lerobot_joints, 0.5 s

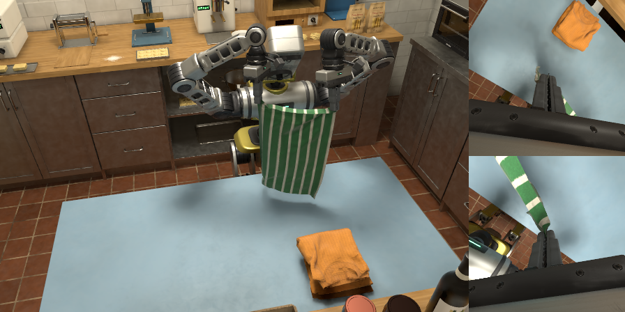R joints 145 33 -84 93 -47 115 19, 298 -130 1259, 17 0 -98, 79 -60 14, 3. L joints 145 23 -95 81 -58 106 84, 394 97 1258, 31 4 -95, 40 -91 9, 2. Torso joints 348. Base. Camera 1424 -397 1932, -78 12 -62, 18 98 -2
{"right_j1.pos": 145.0, "right_j2.pos": 33.2, "right_j3.pos": -83.6, "right_j4.pos": 93.5, "right_j5.pos": -46.8, "right_j6.pos": 115.4, "right_j7.pos": 19.3, "right_grip.pos": 2, "left_j1.pos": 145.3, "left_j2.pos": 23.1, "left_j3.pos": -95.5, "left_j4.pos": 81.0, "left_j5.pos": -58.1, "left_j6.pos": 106.2, "left_j7.pos": 84.4, "left_grip.pos": 2, "t1.pos": 347.5, "forward.pos": 0.0, "left.pos": 0.0, "turn_left.pos": 0.0}

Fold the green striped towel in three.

{"right_j1.pos": 148.2, "right_j2.pos": 32.8, "right_j3.pos": -88.7, "right_j4.pos": 93.0, "right_j5.pos": -46.5, "right_j6.pos": 112.6, "right_j7.pos": 0.7, "right_grip.pos": 4, "left_j1.pos": 150.7, "left_j2.pos": 29.8, "left_j3.pos": -95.7, "left_j4.pos": 89.4, "left_j5.pos": -48.5, "left_j6.pos": 108.7, "left_j7.pos": 104.1, "left_grip.pos": 2, "t1.pos": 347.4, "forward.pos": 0.0, "left.pos": 0.0, "turn_left.pos": 0.0}
